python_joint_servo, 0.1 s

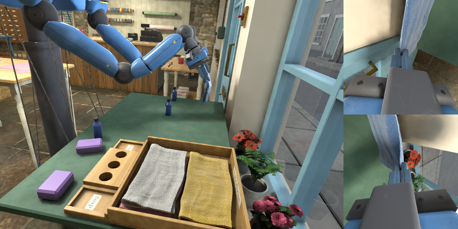R joints -19 48 83 -10 -100 -75, 728 -37 975, 53 -1 -85, 85 -2 53, 6. L joints -6 45 89 -2 -102 -87, 731 160 975, 53 -1 -85, -85 2 -53, 5. Torso joints 537. Base. Camera 695 -966 1189, -12 91 -40, 99 15 6
right.servo_j([-0.328, 0.837, 1.443, -0.183, -1.745, -1.304])
right.gripper.move(0.006)
left.servo_j([-0.099, 0.784, 1.556, -0.041, -1.785, -1.515])
left.gripper.move(0.005)
torso.move(0.537)
base.move(0.000, 0.000, 0.000)

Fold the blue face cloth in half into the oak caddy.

right.gripper.move(0.005)
left.servo_j([-0.099, 0.783, 1.557, -0.042, -1.784, -1.515])
base.move(0.000, 0.000, 0.001)
